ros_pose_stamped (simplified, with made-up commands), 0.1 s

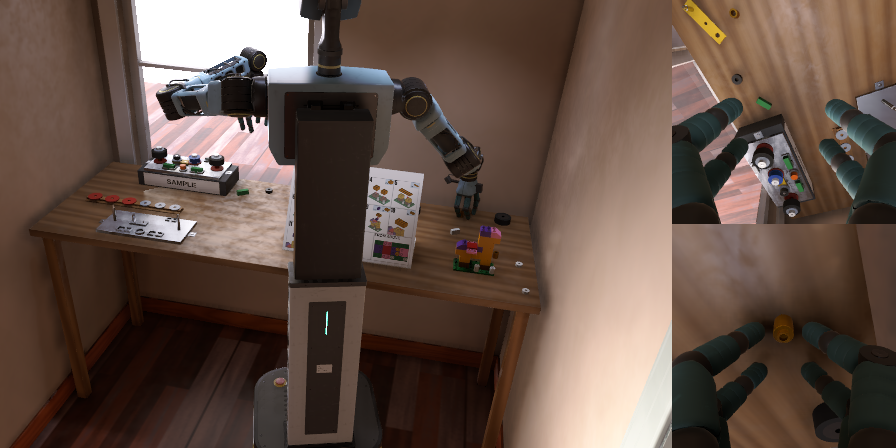R 364 -558 824, -7 -8 -99, 74 -67 0, 27, tips 19 -22 131, 19 22 131, -19 22 131, -19 -22 131. L 448 199 1127, 1 0 -100, -78 63 -1, 62, tips 18 39 131, 19 -39 131, -19 -38 131, -19 38 131. Base. Camera -1538 175 1904, 86 -12 -50, -11 -99 5
right_pose: {position: {x: 0.3639, y: -0.5582, z: 0.8239}, orientation: {x: 0.912, y: 0.407, z: -0.046, w: 0.022}}
right_gripper: {position: 0.0272}
right_thumb: {thumb_x: 0.0189, thumb_y: -0.0219, thumb_z: 0.1313}
right_index: {index_x: 0.0186, index_y: 0.0216, index_z: 0.1311}
right_middle: {middle_x: -0.0186, middle_y: 0.0222, middle_z: 0.1312}
right_ring: {ring_x: -0.0186, ring_y: -0.0221, ring_z: 0.1310}
left_pose: {position: {x: 0.4482, y: 0.1990, z: 1.1271}, orientation: {x: -0.431, y: 0.902, z: -0.003, w: 0.002}}
left_gripper: {position: 0.0618}
left_thumb: {thumb_x: 0.0183, thumb_y: 0.0389, thumb_z: 0.1308}
left_index: {index_x: 0.0186, index_y: -0.0391, index_z: 0.1310}
left_middle: {middle_x: -0.0186, middle_y: -0.0383, middle_z: 0.1311}
left_ring: {ring_x: -0.0186, ring_y: 0.0383, ring_z: 0.1311}
base: {forward: 0.0000, left: 0.0000, turn_left: 0.000}

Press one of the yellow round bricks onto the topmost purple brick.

right_pose: {position: {x: 0.3639, y: -0.5581, z: 0.8239}, orientation: {x: 0.912, y: 0.407, z: -0.046, w: 0.022}}
right_gripper: {position: 0.0124}
right_thumb: {thumb_x: 0.0189, thumb_y: -0.0099, thumb_z: 0.1313}
right_index: {index_x: 0.0186, index_y: 0.0105, index_z: 0.1311}
right_middle: {middle_x: -0.0186, middle_y: 0.0102, middle_z: 0.1312}
right_ring: {ring_x: -0.0186, ring_y: -0.0101, ring_z: 0.1310}
left_pose: {position: {x: 0.4481, y: 0.1990, z: 1.1272}, orientation: {x: -0.431, y: 0.902, z: -0.002, w: 0.002}}
left_gripper: {position: 0.0613}
left_thumb: {thumb_x: 0.0183, thumb_y: 0.0387, thumb_z: 0.1308}
left_index: {index_x: 0.0186, index_y: -0.0388, index_z: 0.1310}
left_middle: {middle_x: -0.0186, middle_y: -0.0378, middle_z: 0.1312}
left_ring: {ring_x: -0.0186, ring_y: 0.0377, ring_z: 0.1314}
base: {forward: -0.0001, left: 0.0001, turn_left: 0.000}
